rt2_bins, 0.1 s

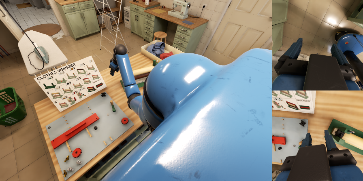R 583 -504 1049, 37 2 -93, 1 -100 -2, 44. L 321 669 842, 0 0 -100, 0 -100 0, 94. Base. Head -55 51. Camera 74 -63 1627, 36 -52 -77, -82 -57 0

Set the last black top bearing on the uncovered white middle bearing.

0 132 135 123 128 128 142 137 128 128 128 128 128 128 0 128 128 128 128 128
